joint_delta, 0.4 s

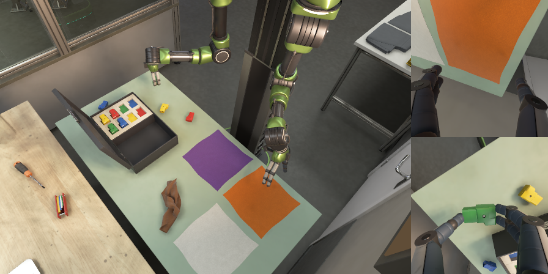R joints 30 -12 112 -40 -93 -102, 316 -436 955, 0 0 -100, 38 92 0, 52, tips 0 -35 145, 12 35 147, -12 35 146. L joints 33 -23 124 -28 -107 -33, 281 427 980, 33 34 -88, -94 6 -33, 126, tips 0 75 145, 12 -74 147, -12 -74 147. Torso joints 791. Base. Camera 898 581 2084, -39 -39 -83, -74 67 3

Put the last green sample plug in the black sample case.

R418596453510488437486t500511498i500491498m500491498 B500500500
